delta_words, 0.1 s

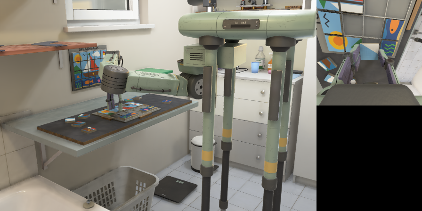R -219 416 1506, 1 100 -1, 84 -1 -54, 46. Base. Camera 490, 0 26 96, 100 2 0

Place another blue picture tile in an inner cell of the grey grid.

R left 1 down 3 away 50 tipaway 1 cw 4 close 8 B500500500
